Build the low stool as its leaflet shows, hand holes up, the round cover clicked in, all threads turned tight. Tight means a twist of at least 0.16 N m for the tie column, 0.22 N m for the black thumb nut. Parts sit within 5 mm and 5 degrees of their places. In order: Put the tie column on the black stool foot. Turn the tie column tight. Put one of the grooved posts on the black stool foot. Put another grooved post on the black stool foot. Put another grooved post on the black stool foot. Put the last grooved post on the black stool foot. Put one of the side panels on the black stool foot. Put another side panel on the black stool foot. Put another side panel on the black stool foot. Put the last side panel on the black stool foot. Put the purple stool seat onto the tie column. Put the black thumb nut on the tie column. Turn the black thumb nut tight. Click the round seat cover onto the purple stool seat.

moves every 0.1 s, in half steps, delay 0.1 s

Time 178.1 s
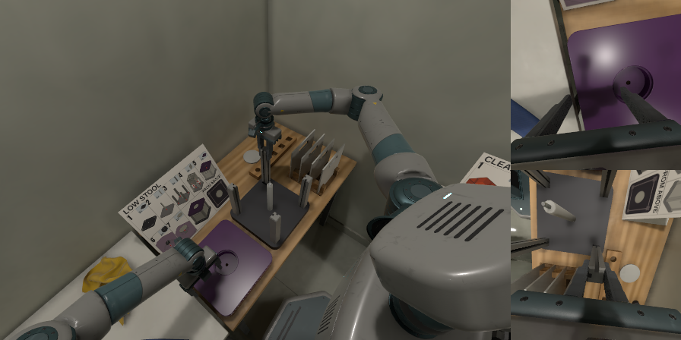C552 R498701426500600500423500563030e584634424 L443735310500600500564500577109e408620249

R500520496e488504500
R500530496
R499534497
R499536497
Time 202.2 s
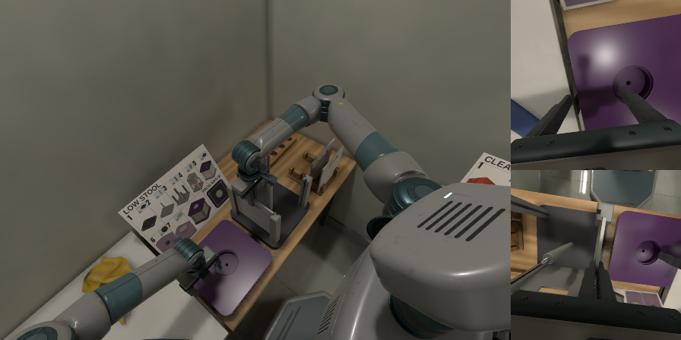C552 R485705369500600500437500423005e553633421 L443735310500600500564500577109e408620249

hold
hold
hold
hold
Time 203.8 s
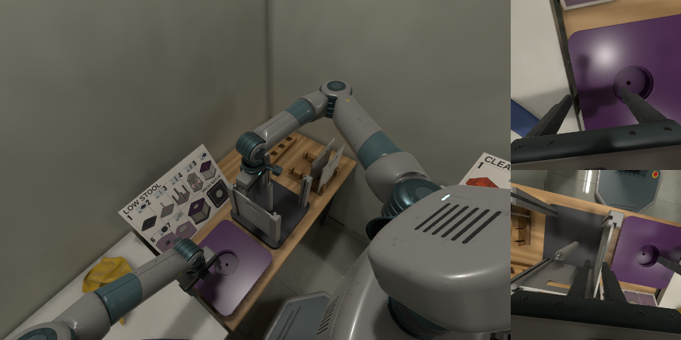C552 R492694375499600500448500414026e566626424 L443735310500600500564500577109e408620249

R619496597501434498503e658490506
R619500600500432500500e661494494
R618498599500432500500
R619496597501432498500
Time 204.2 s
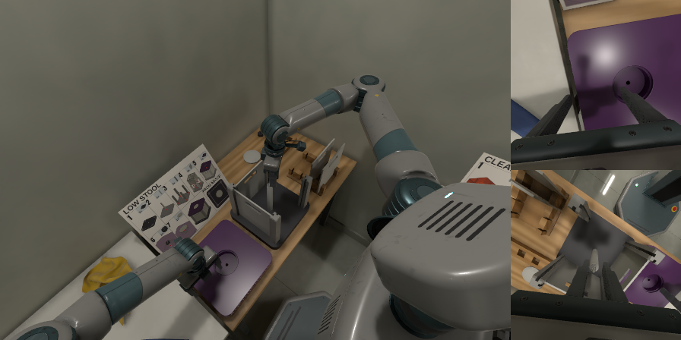C552 R511694392499600500483500402029e594624424 L443735310500600500564500577109e408620249

R619498597501434498500
R619498597501432498500
R618498599501432498500
R618498599501432498500
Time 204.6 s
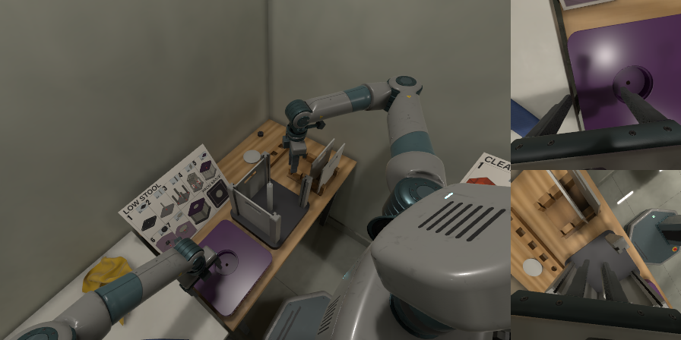C552 R528694406499600500516500401029e612624420 L443735310500600500564500577109e408620249

R618498599501432498503
R619498600500432500500
R617504596500434500500
R612516593501438498500
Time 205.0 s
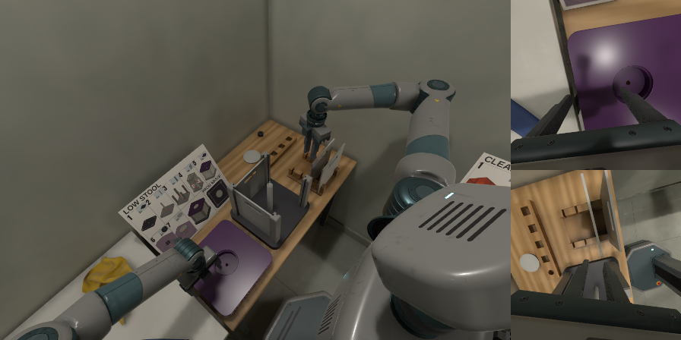C552 R549694425499600499555500417032e635623409 L443735310500600500564500577109e408620249

R593534574503448499500
R563554551503464499500
R535554527503480499500
R515536509
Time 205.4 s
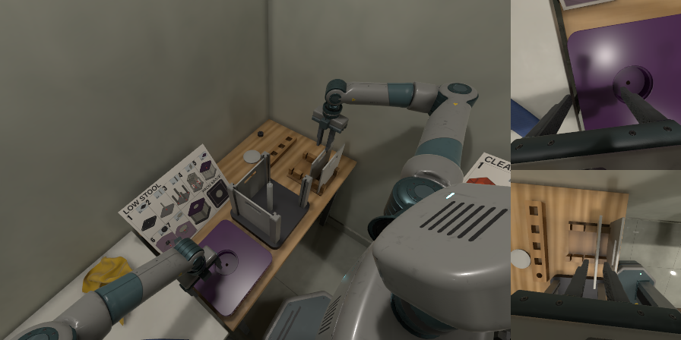C552 R562699436500600499575500433032e642623405 L443735310500600500564500577109e408620249

hold
hold
hold
R499520497500500500500
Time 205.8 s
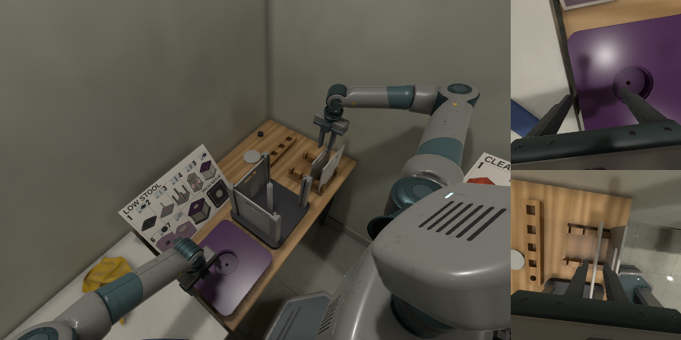C552 R564704438500600500577500436032e642623405 L443735310500600500564500577109e408620249

R498542496
R498560496
R499562494
R500544496
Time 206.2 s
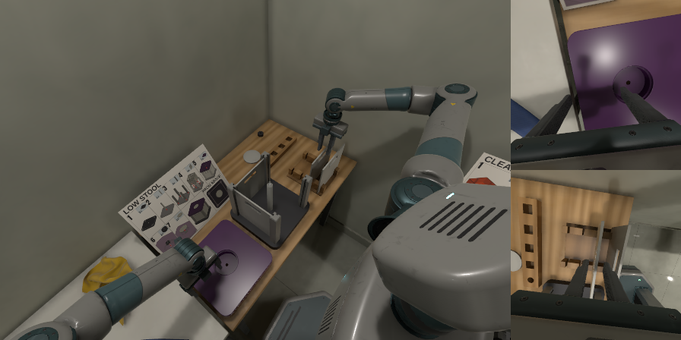C552 R564709438500600500577500436032e641623406 L443735310500600500564500577109e408620249

R500522496502500501468
hold
hold
hold
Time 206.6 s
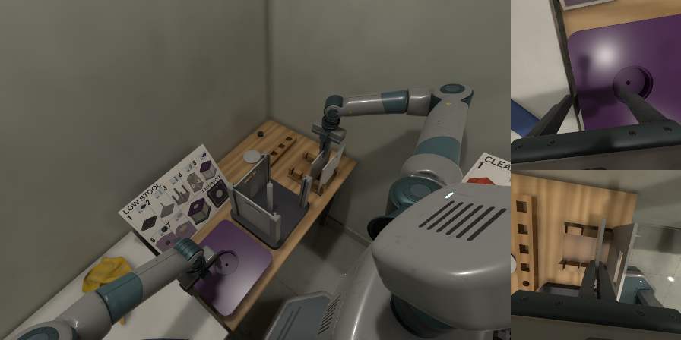C552 R564715437500600500577500436005e640624406 L443735310500600500564500577109e408620249

R499496497
R499474497
R499446497
R499404497
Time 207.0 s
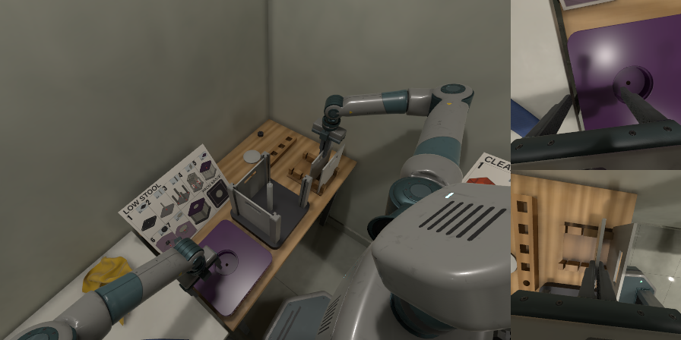C552 R564713438500600500577500436005e640624406 L443735310500600500564500577109e408620249

R499370497e509496494
R500348496e507498497
R502338497500500500500
R502334497
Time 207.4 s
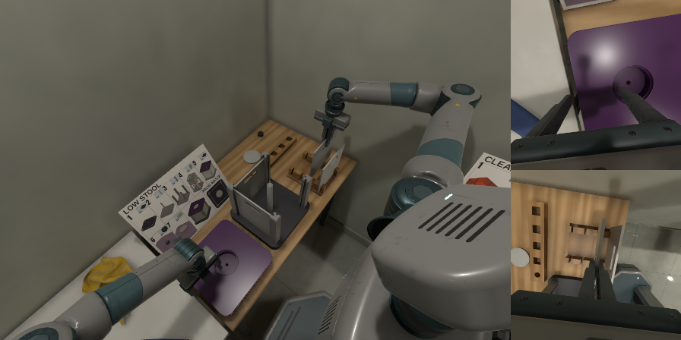C552 R563693437500600500577500436005e643623405 L443735310500600500564500577109e408620249

R498332496498496499500
R482336487498482499500
R464348475500464500500
R436380458500436500500e426482544
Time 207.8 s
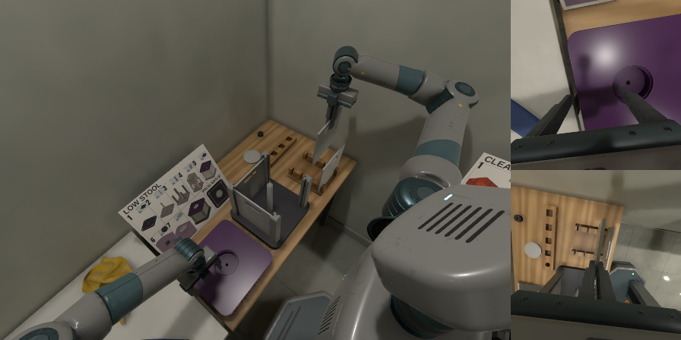C552 R562667437500600500580500440005e640622406 L443735310500600500564500577109e408620249

R414418445500414500500e418476545 Le502500501
R397454434500398500500e411476546
R392478431500392500500e408480542
R391490430500390500500e406486541
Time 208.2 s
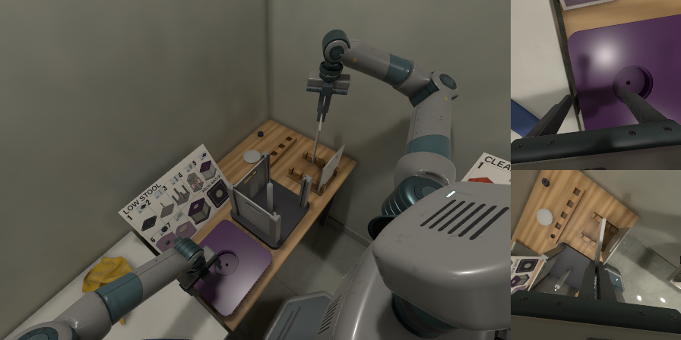C552 R546654427500600500600500491005e625618415 L443735310500600500564500577109e408620249

R391494430500390500500e401486538
R391494430500390500500e394484535
R393498429499394502500
R407504438499406502500
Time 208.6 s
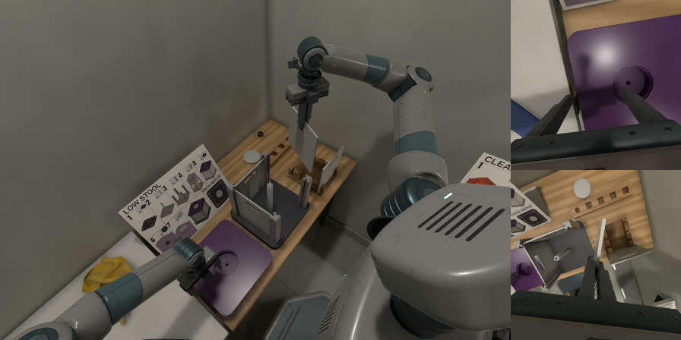C552 R529654416500600500586500551005e609615421 L443735310500600500564500577109e408620249

R426510449499424502500
R454508467500452500500
R477504481
hold
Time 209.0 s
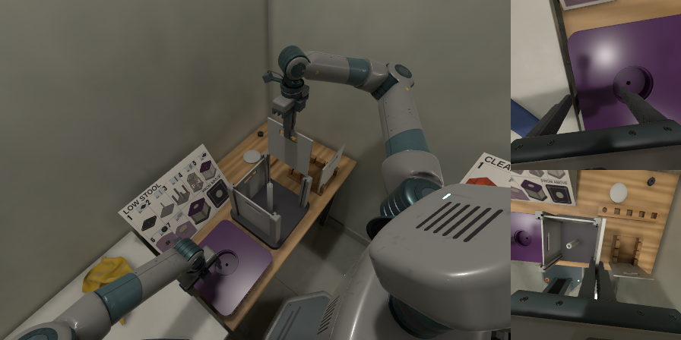C552 R519655410500600500565500576005e600615423 L443735310500600500564500577109e408620249

hold
hold
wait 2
R499500497
R499502497500498500500
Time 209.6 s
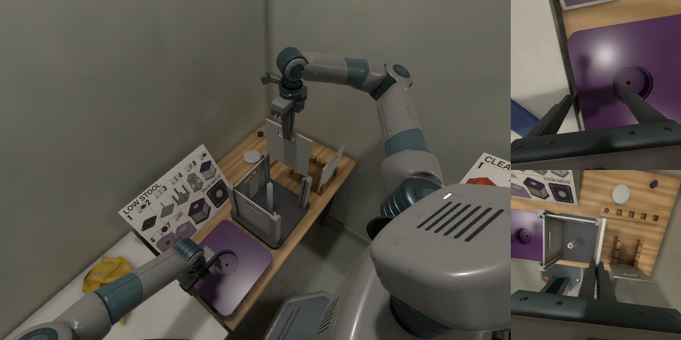C552 R519656410500600500564500577005e598615423 L443735310500600500564500577109e408620249

R501508498
R501510498
R501512498
R499512497
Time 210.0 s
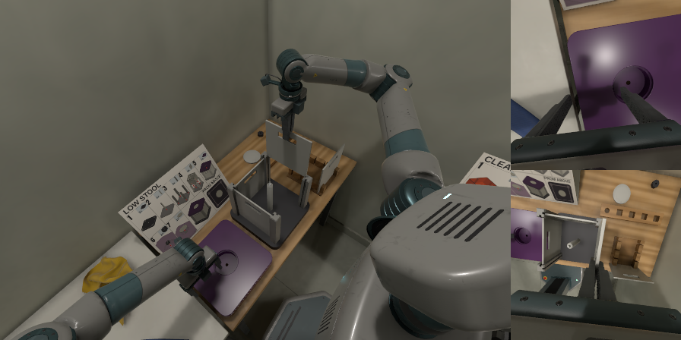C552 R519658410500600500563500578005e599616423 L443735310500600500564500577109e408620249

hold
hold
hold
R502498497
hold
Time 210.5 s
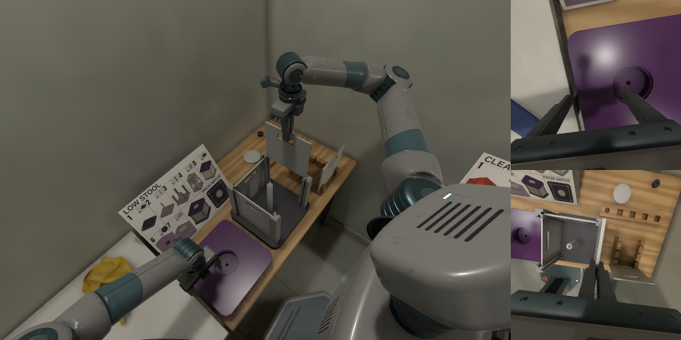C552 R518659410500600500563500578005e599617423 L443735310500600500564500577109e408620249

hold
R500516496
R500540496
R500570496
R501592498
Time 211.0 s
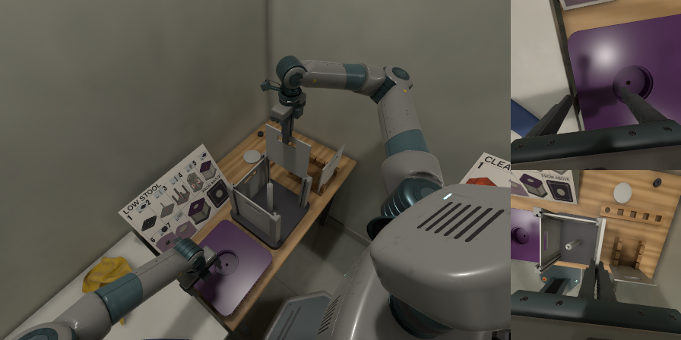C552 R518663410500600500563500578005e599618423 L443735310500600500564500577109e408620249

R501610498e515532498
R502618497
R502622497
R502622497
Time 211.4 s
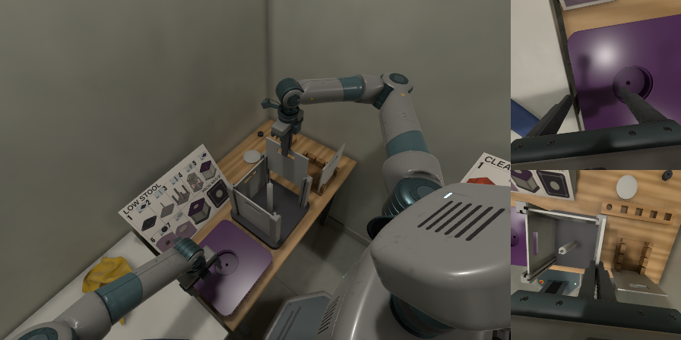C552 R518684410500600500563500578005e602624422 L443735310500600500564500577109e408620249

R502620497
R502614497
R502598497
R502576497
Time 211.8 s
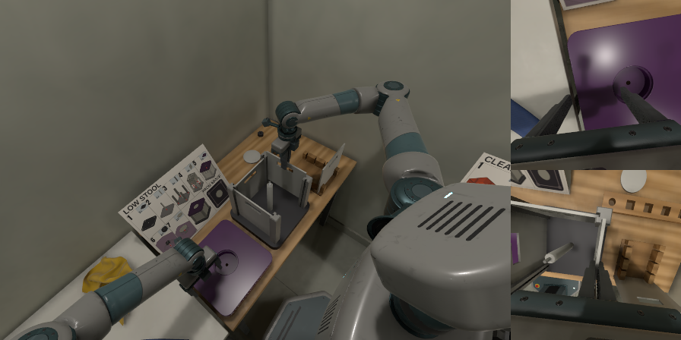C552 R518701410500600500563500578005e603629422 L443735310500600500564500577109e408620249

R502546497
hold
hold
hold
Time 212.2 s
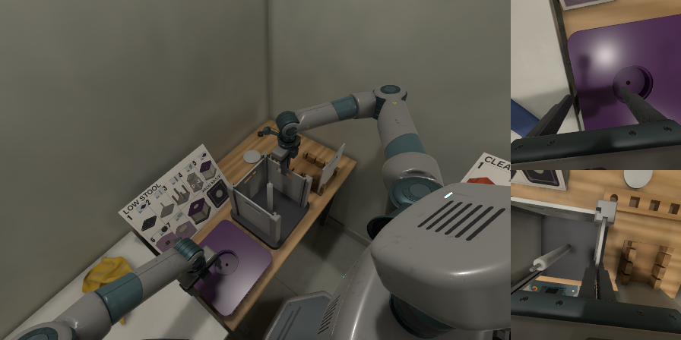C552 R519709410500600500563500578005e603633422 L443735310500600500564500577109e408620249

hold
R501502498500500500521
hold
hold
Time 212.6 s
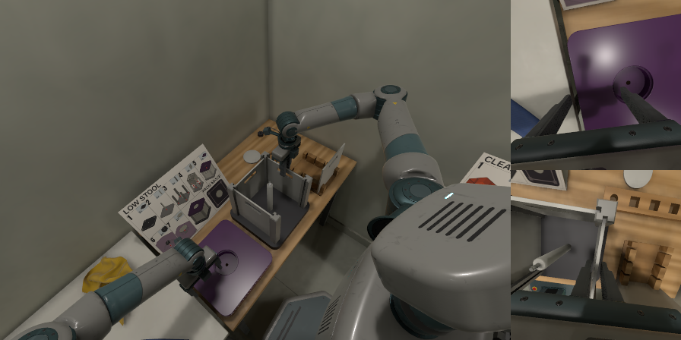C552 R519710410500600500563500578026e603633422 L443735310500600500564500577109e408620249

hold
R500492496
R500474496
R501450498500502500500
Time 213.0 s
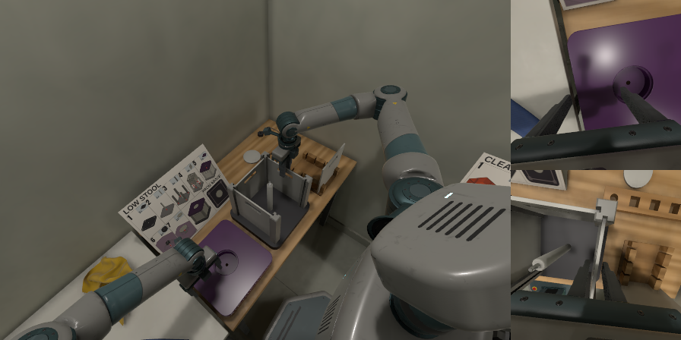C552 R519709410500600500563500578026e603633422 L443735310500600500564500577109e408620249

R511420502500510500500e509468501
R528402508500524500500
R561420519500550500500
R594452527500574500503
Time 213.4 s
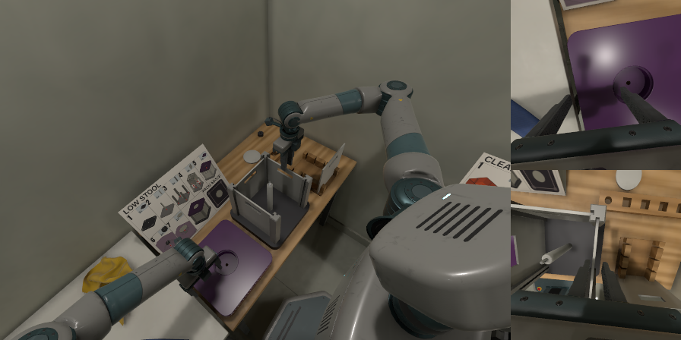C552 R521697411499600500569500573026e605629422 L443735310500600500564500577109e408620249

R618480538501592498500
R626492540500600500500
R627496541498604499500
R627498541498604499500
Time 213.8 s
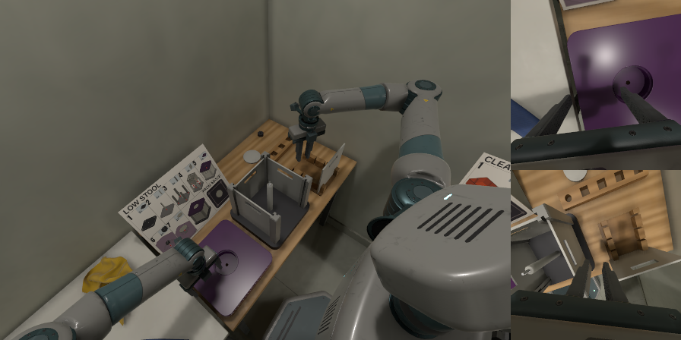C552 R539694418499600500595501530029e622626416 L443735310500600500564500577109e408620249

R627496541501604498500
R627500541501602498503
R624510539501600498500
R616526537501594498500
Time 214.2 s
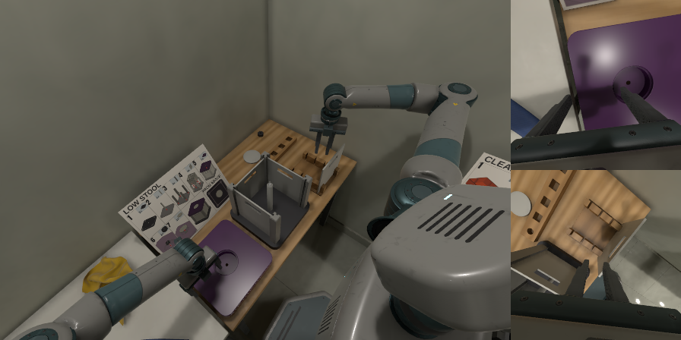C552 R559694425500600500596500472032e641623406 L443735310500600500564500577109e408620249

R589546527501570498500
R558556517501544498500
R529546506500522500500
hold
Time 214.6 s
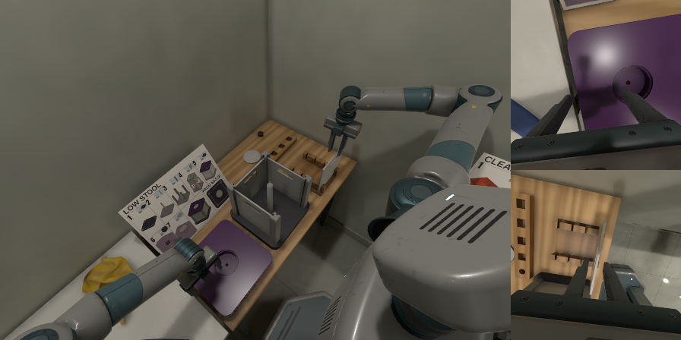C552 R574702430500600499578500438032e651620398 L443735310500600500564500577109e408621249

R504508498
hold
hold
hold
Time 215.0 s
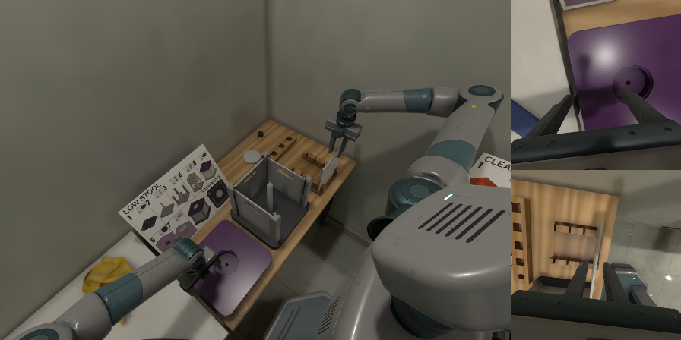C552 R574704430500600499577500436032e652620397 L443735310500600500564500577109e408621249

R499520497
R498542496
R499560494
R499562494
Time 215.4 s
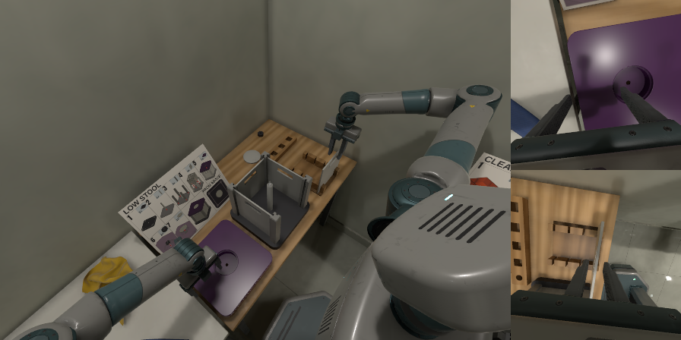C552 R574709429500600499577500437032e651620398 L443735310500600500564500577109e408621249

R500544496
R502524497503500499468
hold
hold
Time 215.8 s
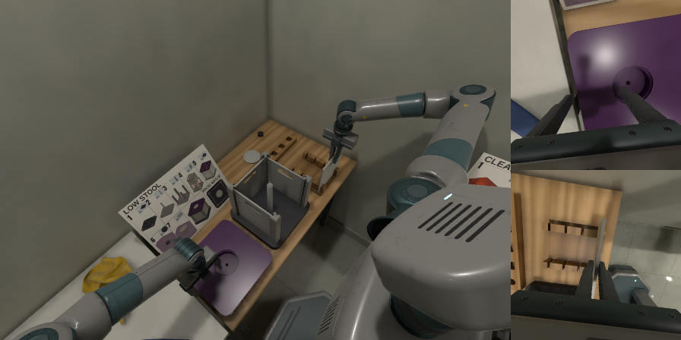C552 R574715429500600500577500437005e649620399 L443735310500600500564500577109e408620249

R499498497500500500500
R499494497
R499474497
R499446497e509502494
